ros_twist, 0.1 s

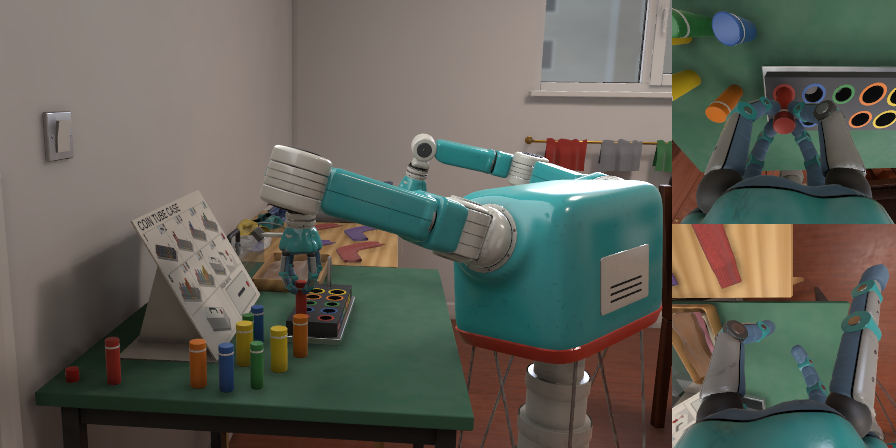R 619 -205 151, 25 4 -97, -97 9 -24, 31, tips 0 -22 123, 90 0 114, 0 22 123, -96 0 108. L 372 375 109, 0 -1 -100, 100 -6 0, 17, tips 0 15 123, 15 0 123, 0 -15 123, -16 0 122. Base. Camera -619 1163 481, 73 -65 -19, -66 -75 1

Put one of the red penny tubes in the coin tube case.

right_twist: {linear: {x: 0.000, y: 0.000, z: 0.000}, angular: {x: 0.00, y: 0.00, z: 0.00}}
right_gripper: {position: 0.031}
right_thumb: {thumb_x: 0.000, thumb_y: 0.000, thumb_z: 0.000}
right_index: {index_x: 0.000, index_y: 0.000, index_z: 0.000}
right_middle: {middle_x: 0.000, middle_y: 0.000, middle_z: 0.000}
right_ring: {ring_x: 0.000, ring_y: 0.000, ring_z: 0.000}
left_twist: {linear: {x: 0.005, y: -0.007, z: -0.033}, angular: {x: 0.00, y: 0.00, z: 0.00}}
left_gripper: {position: 0.002}
left_thumb: {thumb_x: 0.000, thumb_y: 0.000, thumb_z: 0.000}
left_index: {index_x: 0.000, index_y: 0.000, index_z: 0.000}
left_middle: {middle_x: 0.000, middle_y: 0.000, middle_z: 0.000}
left_ring: {ring_x: 0.000, ring_y: 0.000, ring_z: 0.000}
cmd_vel: {linear: {x: 0.000, y: 0.000}, angular: {z: 0.00}}
